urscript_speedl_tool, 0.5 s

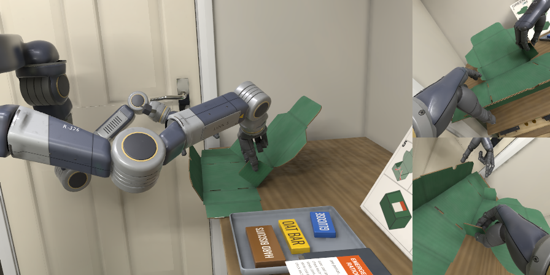R 104 355 977, 20 97 10, -10 -8 99, 7, tips 15 35 124, 23 58 125, 6 55 126, -10 40 66, -22 39 60. L -43 353 1195, 41 89 -18, -91 40 -9, 96, tips 15 12 123, 24 -106 124, 6 -106 125, -10 -40 66, -21 -39 60. Base. Camera 1247, -2 27 96, 100 6 0

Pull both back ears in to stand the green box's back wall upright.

speedl(in_tool([0.012, -0.002, 0.012, 0.00, -0.01, 0.00]), a=5) # right
rq_move(255) # right
set_thumb([0.001, 0.013, -0.004]) # right
set_index([-0.001, -0.014, -0.002]) # right
set_middle([-0.001, -0.010, -0.004]) # right
set_ring([0.000, 0.000, 0.000]) # right
set_little([0.000, 0.000, 0.000]) # right
speedl(in_tool([0.000, 0.000, 0.000, 0.00, 0.00, 0.00]), a=5) # left
rq_move(0) # left
set_thumb([0.000, 0.000, 0.000]) # left
set_index([0.000, 0.000, 0.000]) # left
set_middle([0.000, 0.000, 0.000]) # left
set_ring([0.000, 0.000, 0.000]) # left
set_little([0.000, 0.000, 0.000]) # left
set_base([0.000, 0.000, 0.000])
